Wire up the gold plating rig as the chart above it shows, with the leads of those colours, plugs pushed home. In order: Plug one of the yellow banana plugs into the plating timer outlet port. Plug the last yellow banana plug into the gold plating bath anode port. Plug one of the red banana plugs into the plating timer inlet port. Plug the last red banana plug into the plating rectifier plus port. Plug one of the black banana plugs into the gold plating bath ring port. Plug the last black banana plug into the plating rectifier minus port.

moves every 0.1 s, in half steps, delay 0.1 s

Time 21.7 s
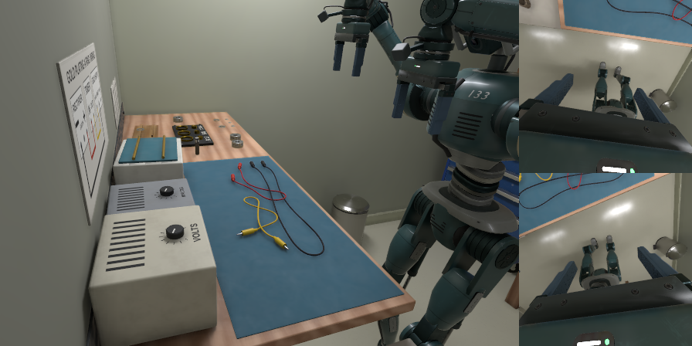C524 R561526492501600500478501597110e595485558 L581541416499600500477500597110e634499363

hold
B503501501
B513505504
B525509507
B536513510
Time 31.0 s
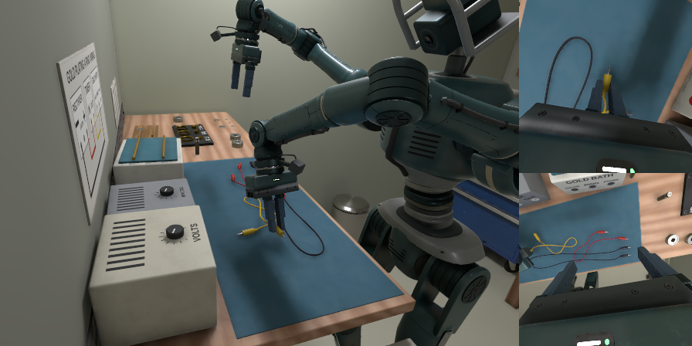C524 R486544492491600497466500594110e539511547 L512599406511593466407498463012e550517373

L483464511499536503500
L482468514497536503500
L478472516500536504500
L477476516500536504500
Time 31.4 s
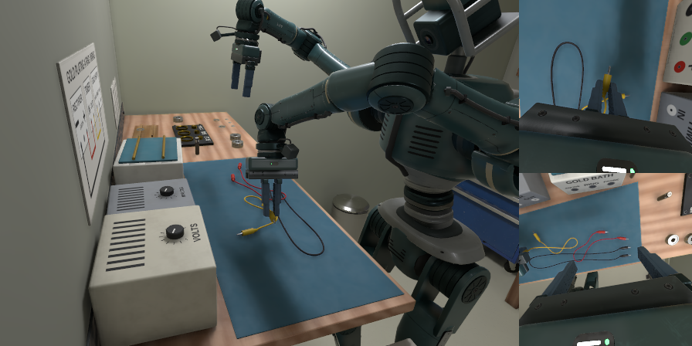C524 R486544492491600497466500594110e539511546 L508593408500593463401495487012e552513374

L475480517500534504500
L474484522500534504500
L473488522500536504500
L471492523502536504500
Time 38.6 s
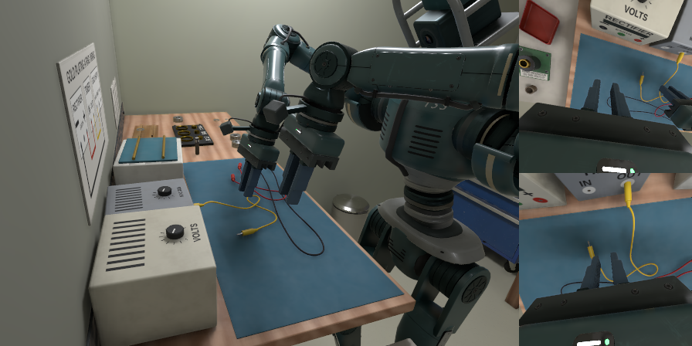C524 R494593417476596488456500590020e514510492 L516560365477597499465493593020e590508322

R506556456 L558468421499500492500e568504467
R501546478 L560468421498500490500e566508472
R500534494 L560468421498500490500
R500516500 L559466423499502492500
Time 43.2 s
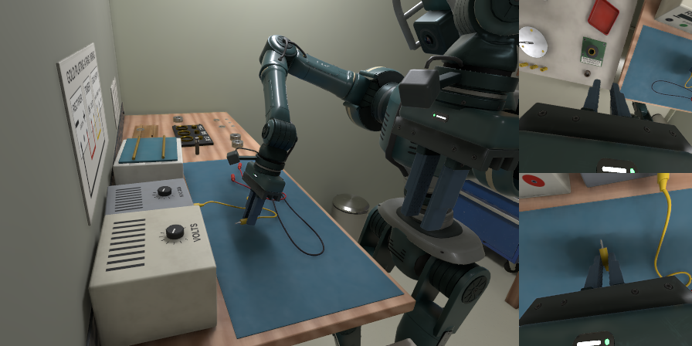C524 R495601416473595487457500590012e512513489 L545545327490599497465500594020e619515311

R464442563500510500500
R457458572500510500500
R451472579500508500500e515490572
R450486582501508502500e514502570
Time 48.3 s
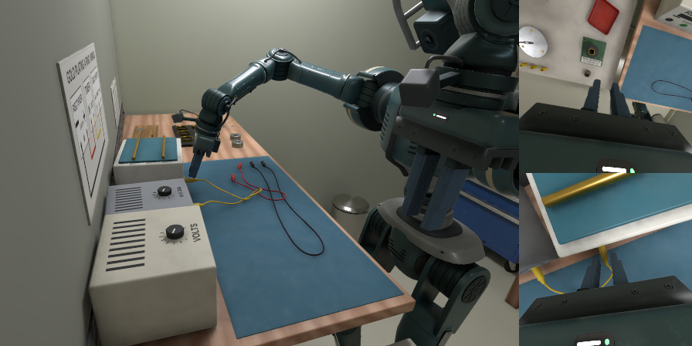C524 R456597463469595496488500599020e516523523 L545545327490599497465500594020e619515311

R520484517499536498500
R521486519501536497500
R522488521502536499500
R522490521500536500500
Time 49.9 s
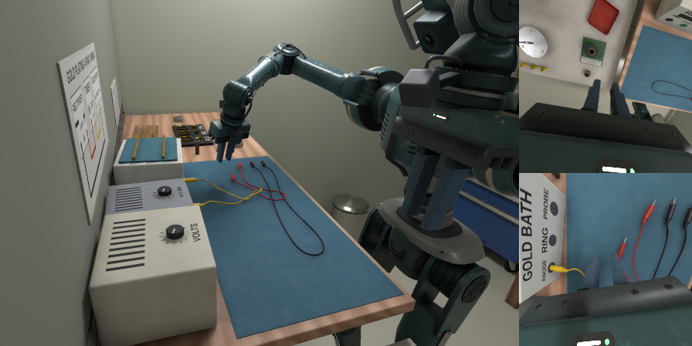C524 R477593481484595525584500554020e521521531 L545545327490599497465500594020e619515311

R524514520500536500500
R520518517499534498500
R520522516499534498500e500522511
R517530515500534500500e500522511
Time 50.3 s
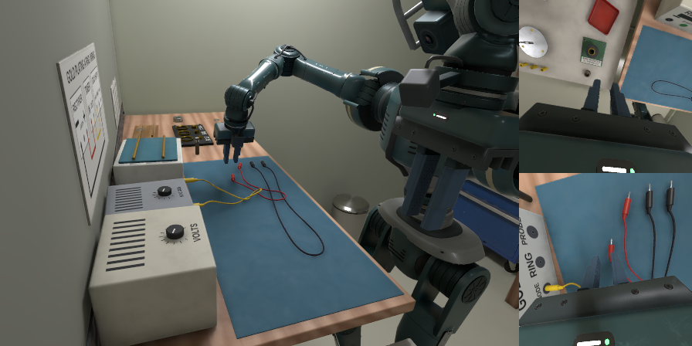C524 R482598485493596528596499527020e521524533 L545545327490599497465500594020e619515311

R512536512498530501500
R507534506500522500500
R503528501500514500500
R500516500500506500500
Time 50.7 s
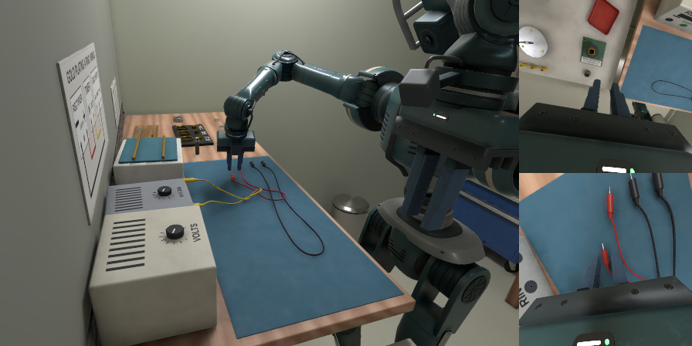C524 R484604487497596529599500512020e520527533 L545545327490599497465500594020e619515311

R500504500500502500500
R500500500
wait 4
R498508496
R495516493
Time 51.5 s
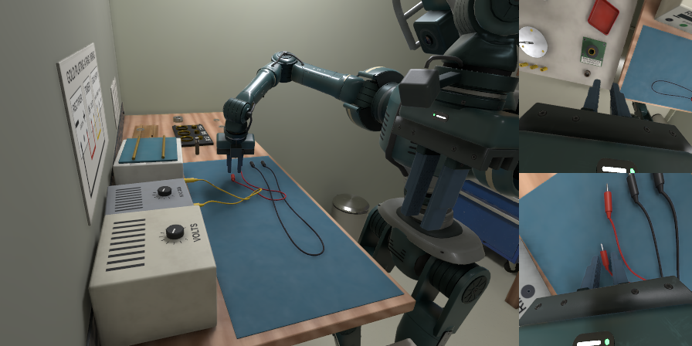C524 R483605487497596529599500511020e520528532 L545545327490599497465500594020e619515311

R495520493
R498522494
R499520498
R500516500
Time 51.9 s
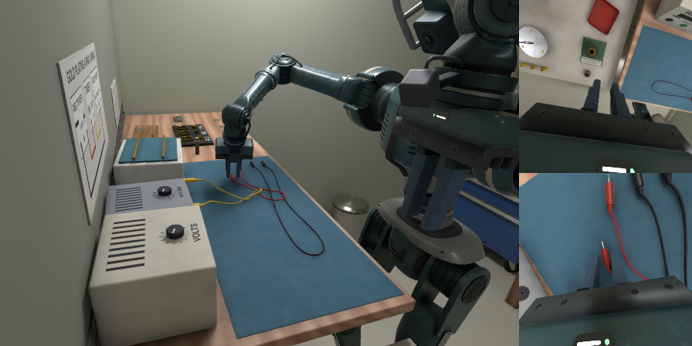C524 R483610485497596529599500511020e518530530 L545545327490599497465500594020e619515311

hold
R500502500
R500500500498500501480
hold
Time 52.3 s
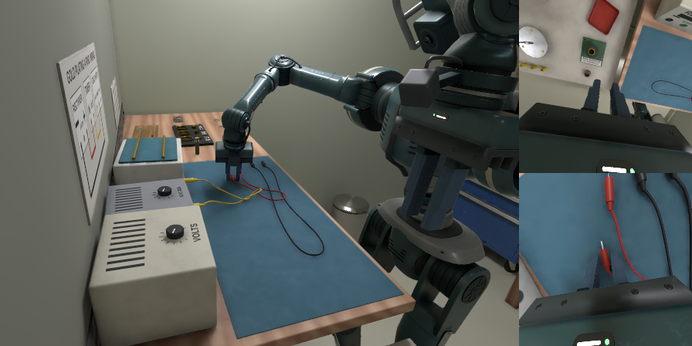C524 R483611485497596529599500511020e518530531 L545545327490599497465500594020e619515311

hold
hold
hold
hold
R499484498500498500500
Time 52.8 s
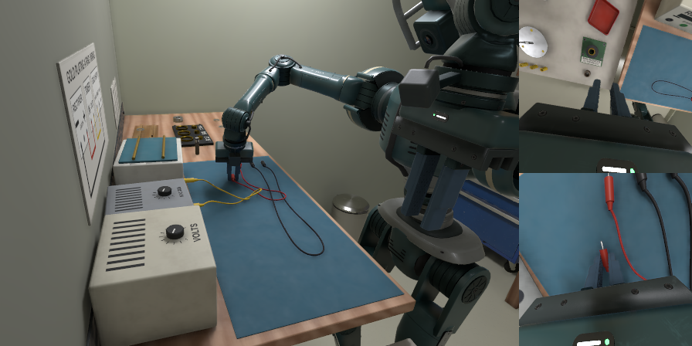C524 R483611485497596528599500511011e518530531 L545545327490599497465500594020e619515311

R500466496500494500500
R501456487501484502500
R501454478502472499500
R502452469502466499500
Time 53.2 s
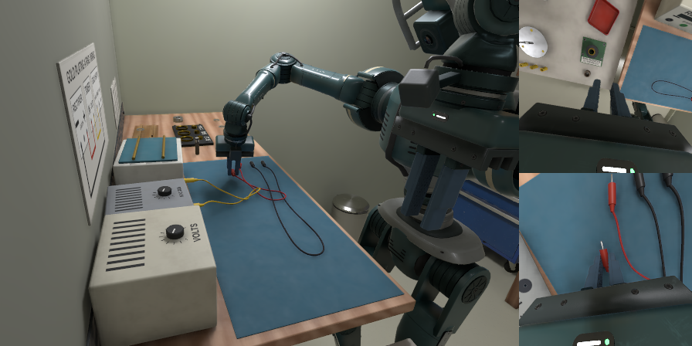C524 R483602483493596528597500524011e519527531 L545545327490599497465500594020e619515311

R502454462500464500500
R503460460500464500500e497474482
R501468456502464499500
R501474452500464500500
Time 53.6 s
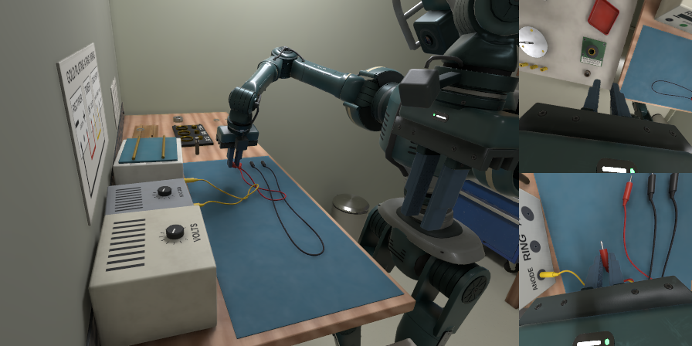C524 R483593474486596526587500549011e518522527 L545544327490599497465500594020e619515311

R502480447500464500500
R503488445500466500500
R501494441500466500500
R500498439500464500500
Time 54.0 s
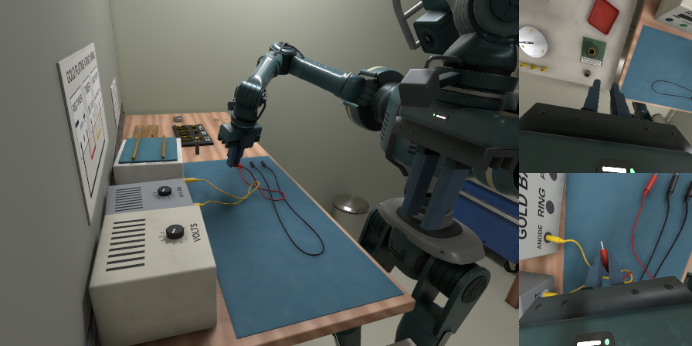C524 R483590463480596521573500569011e515520520 L545545327490599497465500594020e619515311

R501500436500464500500
R503500434500464500500
R503500436500464500500e490492454
R501500436499464498500
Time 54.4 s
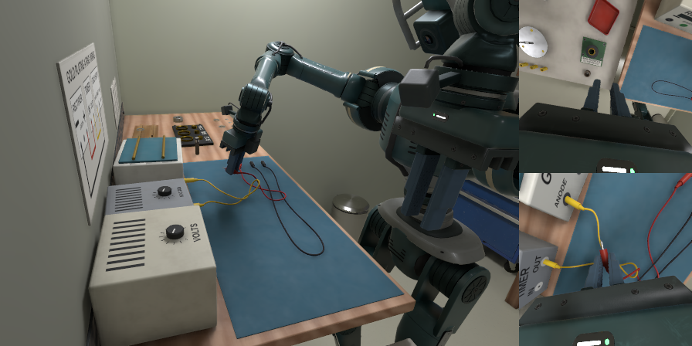C524 R484590449475596515551500586011e513519510 L545545327490599497465500594020e619515311

R501500436499464498500
R501500436500464500500
R501502436500464500500
R503502436498464501500
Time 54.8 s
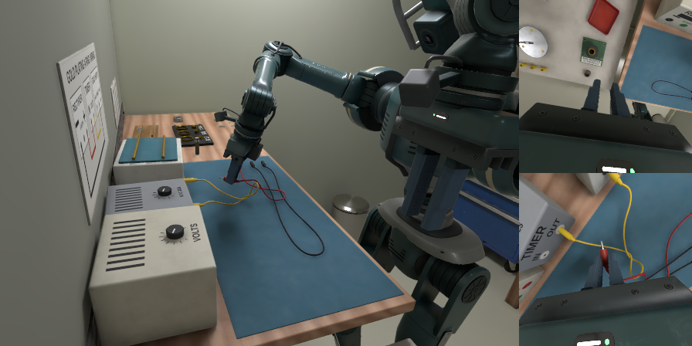C524 R484590433472596507522499598011e511520501 L545545327490599497465500594020e619515311

R502502438498464501500
R502506438500464500500
R501512441500464500500
R501522445500464500500
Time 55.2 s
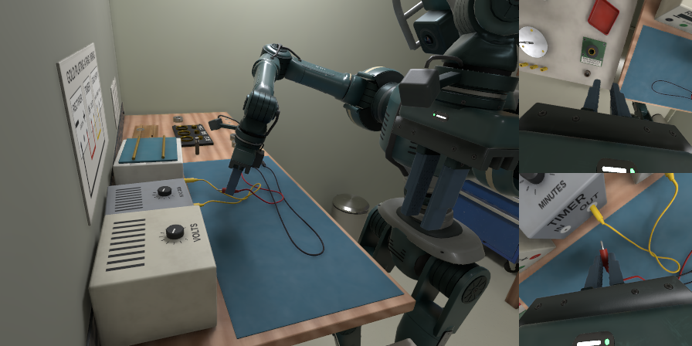C524 R485592421472596500497500600011e509522492 L545545327490599497465500594020e619515311

R500530452500466500500
R488540457500468500500
R478544464500472500500
R476536473500480500500
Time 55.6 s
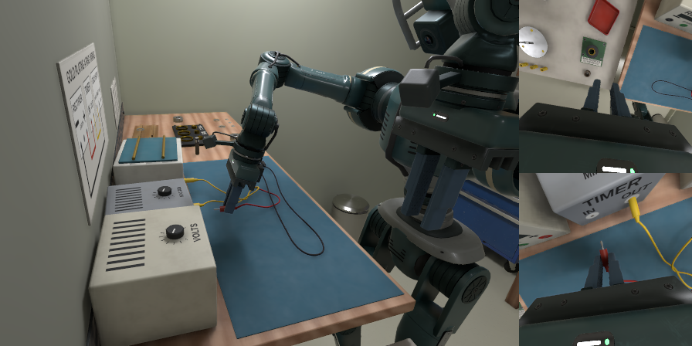C524 R483599410473596493472499596011e508528485 L545545327490599497465500594020e619515311

R477524486498488501500
R487512495
R496502500
hold
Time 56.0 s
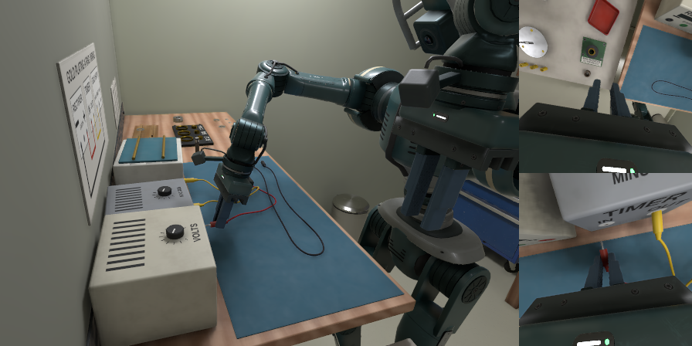C524 R479604407473596490465500594011e508531484 L545545327490599497465500594020e619515311

hold
hold
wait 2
R489498505
R480496510
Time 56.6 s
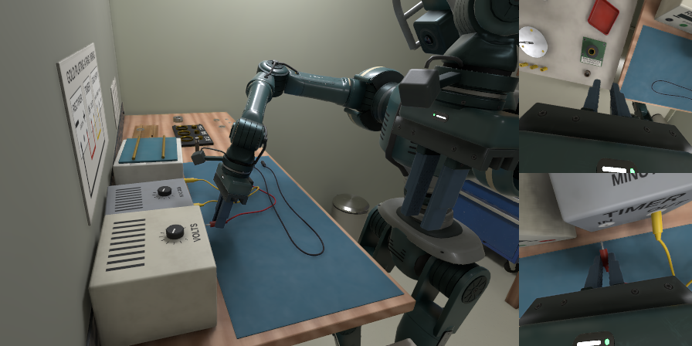C524 R478603408473596490465500594011e508531484 L545545327490599497465500594020e619515311

R480496510500502500500
R483496505
R485498500
R488500497
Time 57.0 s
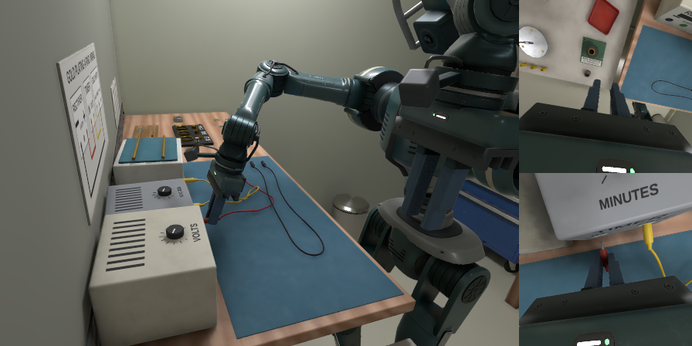C524 R474603409473596490466500594011e508531485 L545545327490599497465500594020e619515311

R489500494
R487500495
R482500494
R476498490499500503500
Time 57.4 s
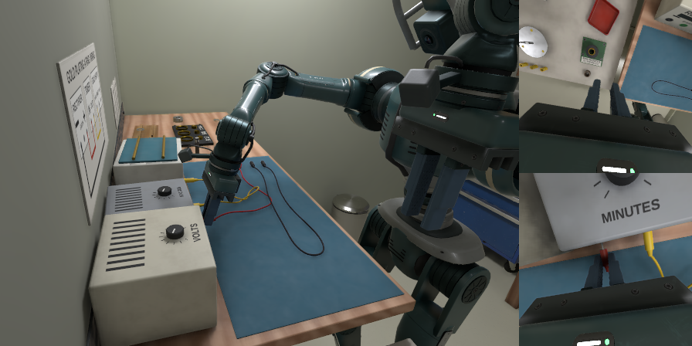C524 R471603408474596491466500594011e508532483 L545545327490599497465500594020e619515311

R476498490500500504500
R479498491498500505500
R482498493498500505500
hold
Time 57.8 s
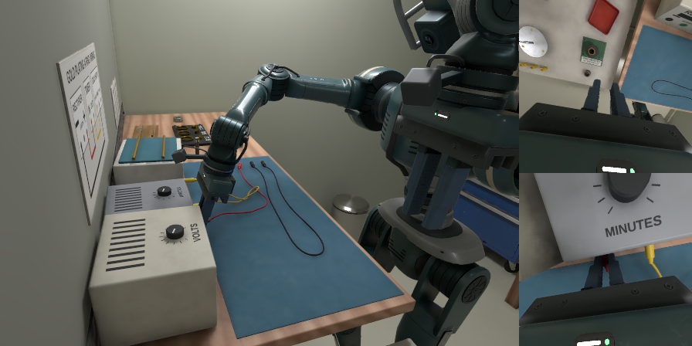C524 R469603407473596491466500594012e508533481 L546544327490599497465500594020e619515311

hold
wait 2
R489498500499500503500
R496500500501500502500
R498500501
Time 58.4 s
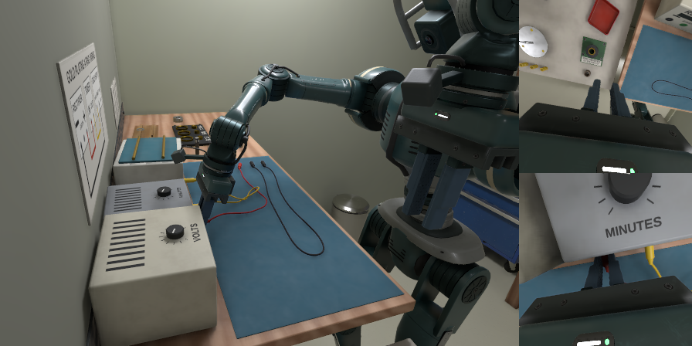C524 R469603407473596491466499594011e508533481 L545545327490599497465500594020e619515311

R500500500500500500500
hold
R503500501500500500510
R503500501500500500508
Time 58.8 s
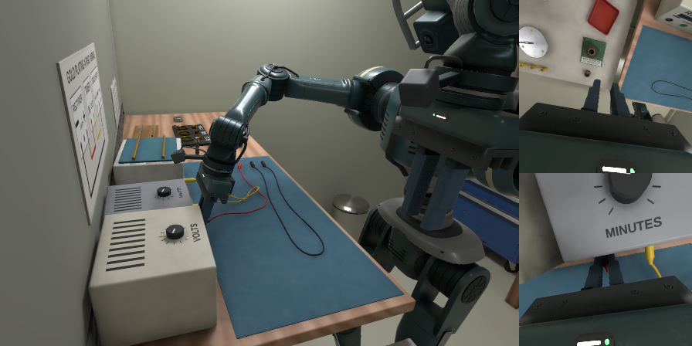C524 R469603407473596491466499594012e508533481 L545545327490599497465500594020e619515311

hold
hold
R500498500
R503486503e502482499
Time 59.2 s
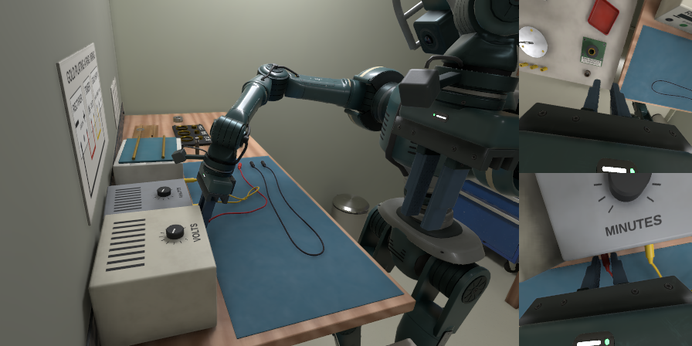C524 R469603407473596491466499594019e508533481 L545545327490599497465500594020e619515311

R508472510500504500500e503474512
R509464527500516500500
R509466546500528500500
R509474557500534500500
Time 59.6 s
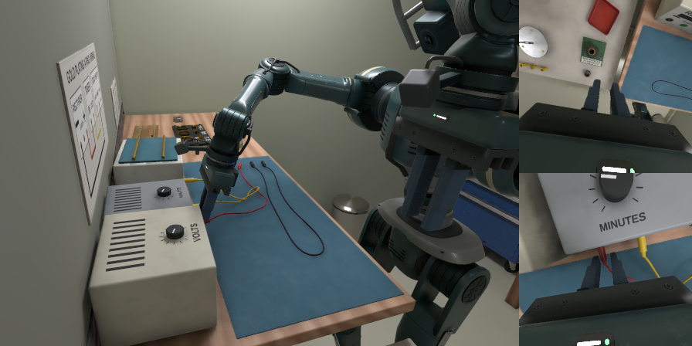C524 R471597411472596493474499596019e508527486 L545545327490599497465500594020e619515311

R509482563500536500500
R511488567500536500500
R512492569500536500500
R510496570500536500500
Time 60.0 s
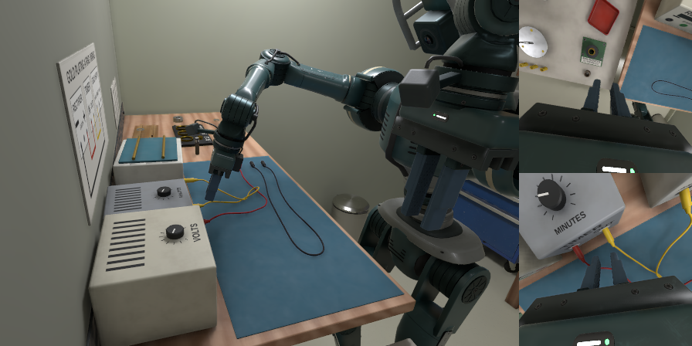C524 R473593425471596501501500600019e509523497 L545545327490599497465500594020e619515311

R510500570502536499500
R511500572502536499500
R512500571500536500500
R511500572500536500500
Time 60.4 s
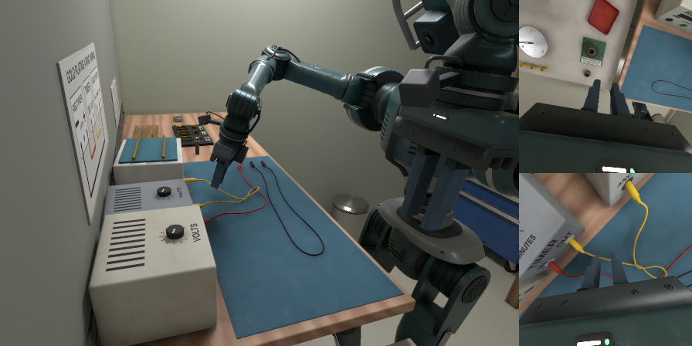C524 R476593441473596509528499596019e511522508 L545545327490599497465500594020e619515311

R511500572500536500500e515490546
R511500572500536500500e517490545
R510498570500536500500e516502548
R511500572500536500500e518504547
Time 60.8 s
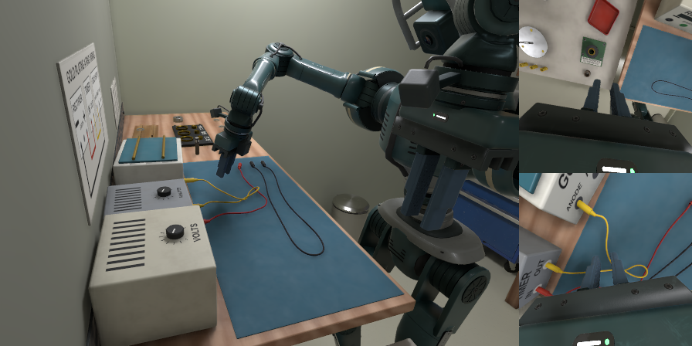C524 R478592457476596516554500584019e515521519 L545545327490599497465500594020e619515311

R511500572500536500500
R512500571500536500500
R512500569500536500500
R511500572502536499500
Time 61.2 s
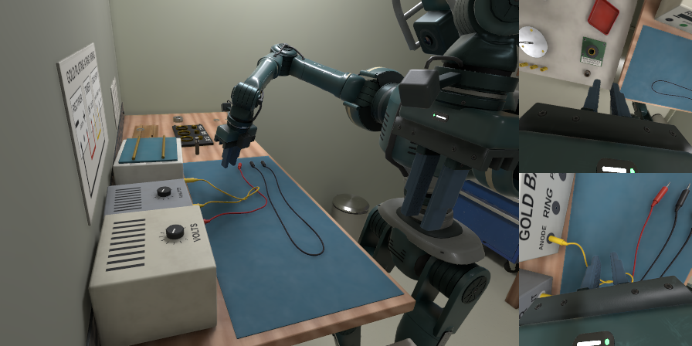C524 R481592472481596522575500566019e520522530 L545545327490599497465500594020e619515311

R511500572502536499500
R510500570500536500500
R510500570500536500500
R511502572500536500500
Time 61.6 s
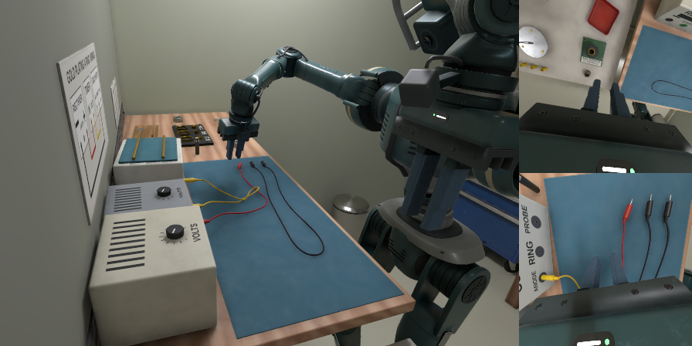C524 R483592488488596526590500543019e526525540 L545545327490599497465500594020e619515311

R512506569500536500500
R511510567500536500500e530512535
R509516563500536500500
R507532553500532500500
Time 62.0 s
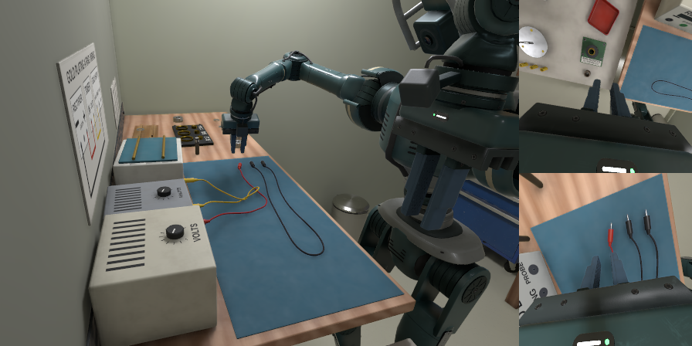C524 R485594504495596529599500516019e533529548 L545544327490599497466500594020e619514311

R506548541502528499500
R503546523503520501500e503526507
R501536508500510500500
R501518502500504500500
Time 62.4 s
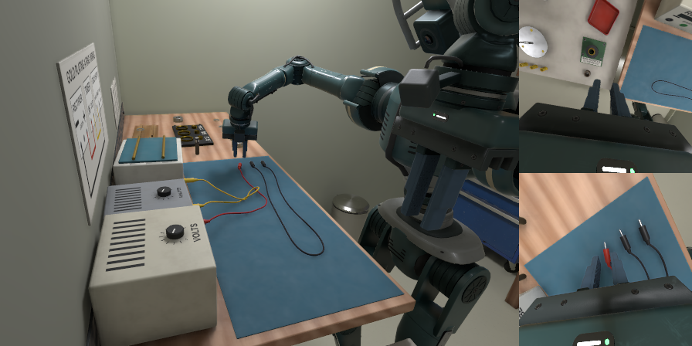C524 R487604511501595530600500497019e534534550 L545545327490599497465500594020e619515311

hold
hold
hold
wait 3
R498510496
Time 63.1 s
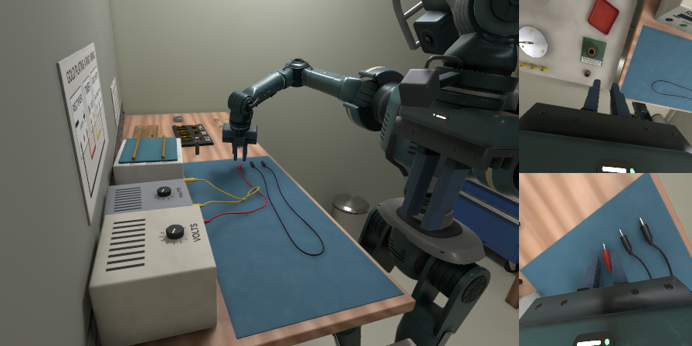C524 R487604511501595530600500497019e534534550 L545545327490599497465500594020e619515311

R500518494498502501500
R500522494
R500522496
R499522498
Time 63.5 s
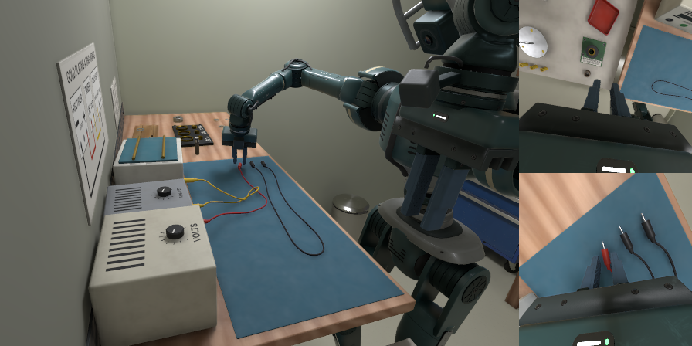C524 R487608510501596529600500496019e532535549 L545545327490599497465500594020e619515311

R499516498
R500508500
R500504500
hold
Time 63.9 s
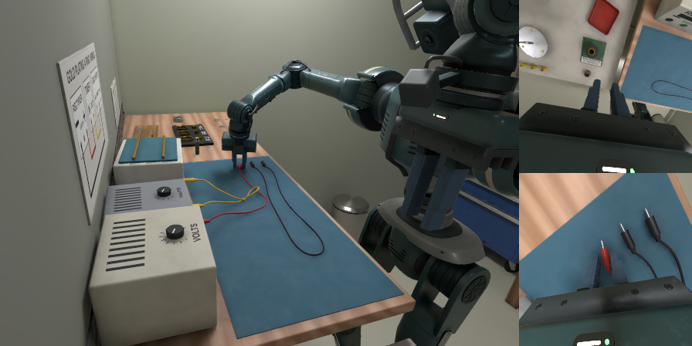C524 R487611510501596529600500496019e532535549 L545545327490599497465500594020e619515311

R500500500500500500480
hold
hold
hold
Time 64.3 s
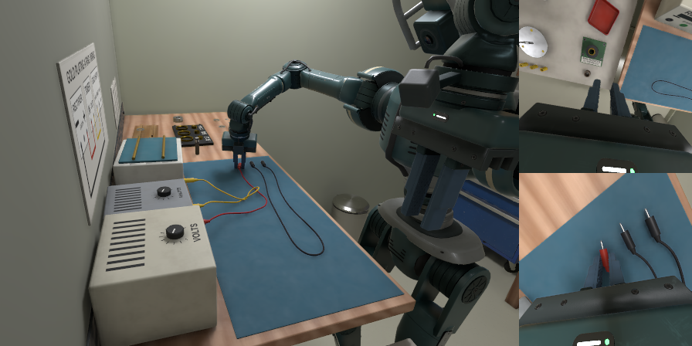C524 R487611510501596529600500496012e532535549 L545545327490599497465500594020e619515311

hold
hold
R499484498500498500500
R501466493500494500500
R502448480500484500500
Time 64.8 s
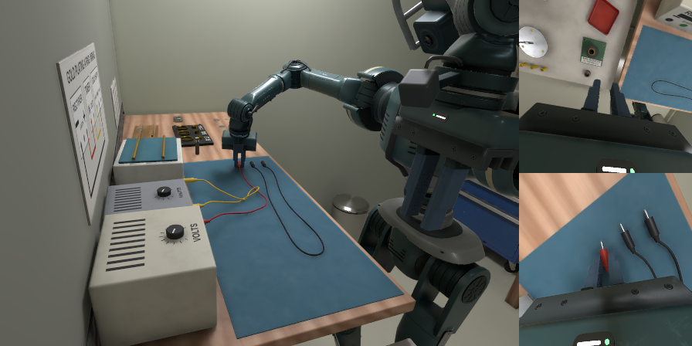C524 R487608509500596529600500498011e532535549 L545545327490599497465500594020e619515311

R502438464500472500500
R502440449502466499500
R503450440502464499500e482468477
R504462433499464498500
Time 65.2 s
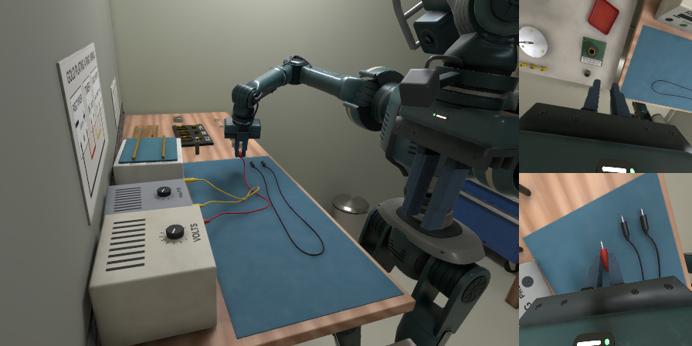C524 R487595499493596529598500522011e530530546 L545545327490599497465500594020e619515311

R506470426499464498500
R505480420500464500500
R506488415500464500500
R506496411500464500500
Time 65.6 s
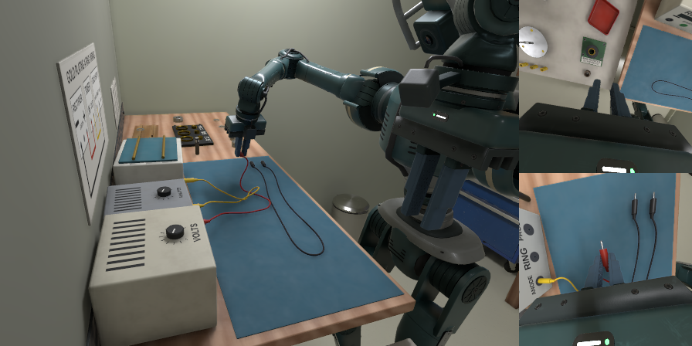C524 R488590481486596526588500548011e523525536 L545545327490599497465500594020e619515311

R504500407500462500500
R505500409500462500500e468482435
R505500409498464501500e473484435
R505500409498464501500e476486432
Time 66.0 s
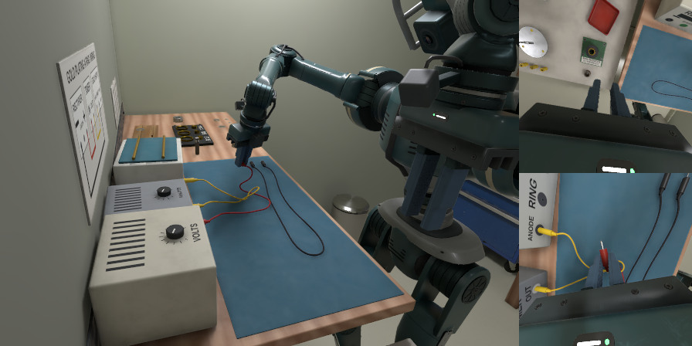C524 R489590461479596521571500571011e516521521 L545545327490599497465500594020e619515311

R507500408500464500500e477494429
R506498406500464500500e479498431
R504500407500464500500e484498431
R504500407498464501500e488498431
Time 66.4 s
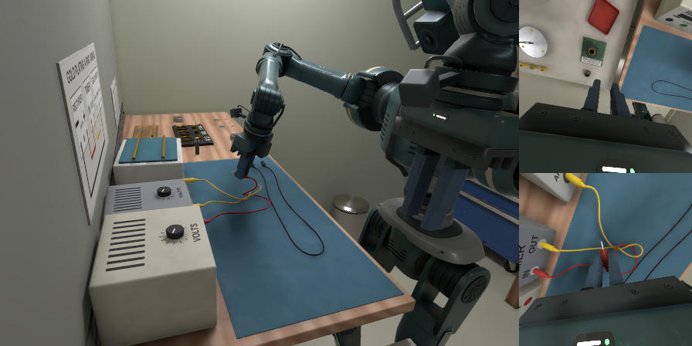C524 R491590440475596514548500588011e511520505 L545545327490599497465500594020e619515311

R507500408497464499500
R505500409500464500500
R504498407500462500500
R507500408500462500500
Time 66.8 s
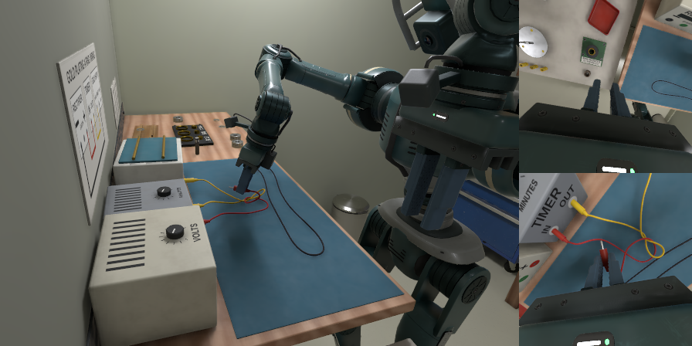C524 R492590419472596506522500598011e510521489 L545545327490599497465500594020e619515311

R508502410498464501500
R506504411498464501500
R505508413500464500500
R504518416500464500500
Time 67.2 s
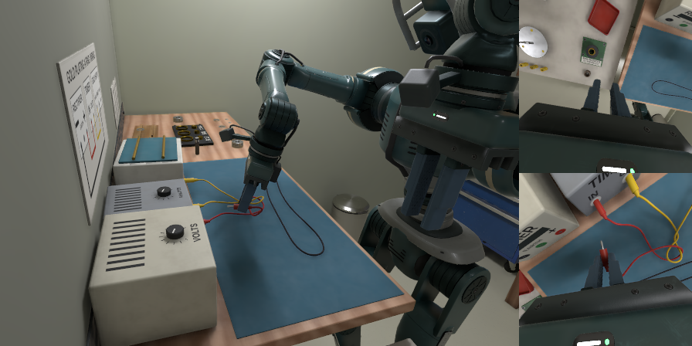C524 R493591397472596497490500600011e511524474 L545545327490599497465500594020e619515311

R503530425498464501500
R492542440498470501500
R480546457500476500500
R474538474500484500500
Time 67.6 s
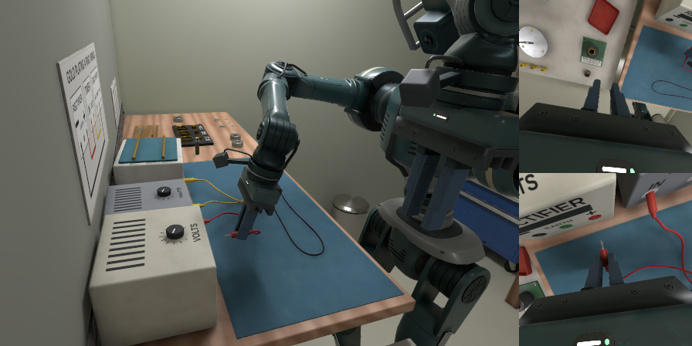C524 R491601385473596491469500595011e513532464 L545545327490599497465500594020e619515311

R475526487498492501500
R486512493
hold
R498498501
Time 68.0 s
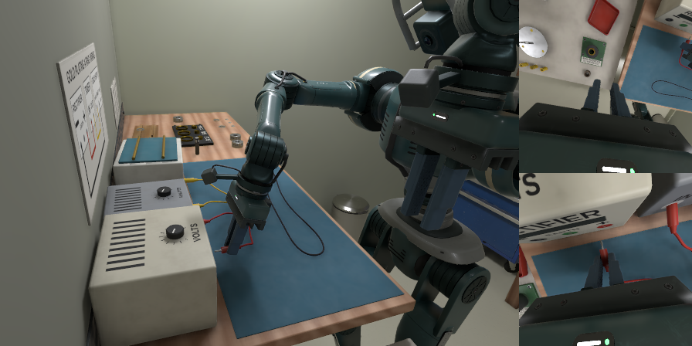C524 R488603384473596490467501594011e513535462 L545545327490599497465500594020e619515311

hold
hold
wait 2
R491498504501504502500
R483498507501506502500
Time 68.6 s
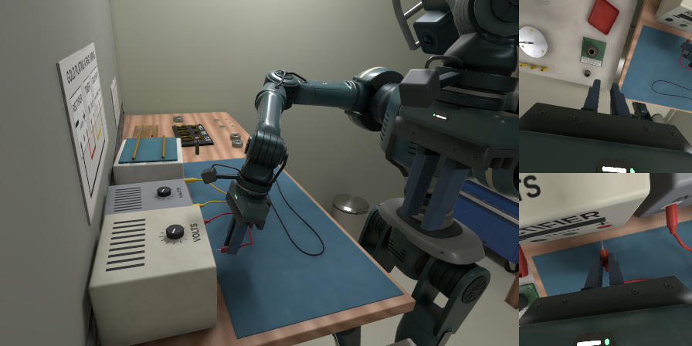C524 R487603384472596491468500595011e513535462 L545545327490599497465500594020e619515311

R483498505
R486500502500502500500
R487500499
R488500497
